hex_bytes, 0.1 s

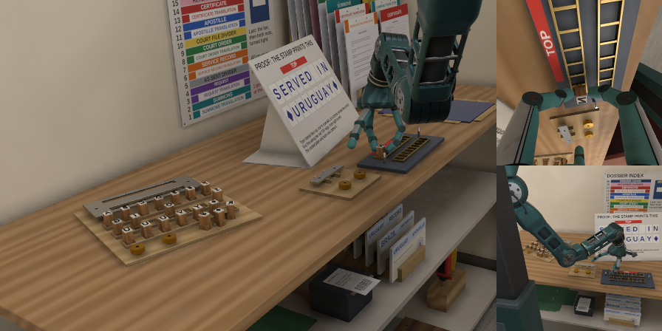R 280 477 1391, -4 97 -24, 28 -22 -94, 88, tips 0 -19 150, 21 12 151, -98 56 135. Base. Camera 519, -3 34 94, 100 8 0

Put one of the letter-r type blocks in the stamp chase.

80080080080080080063E800800800800800800800800800800800800
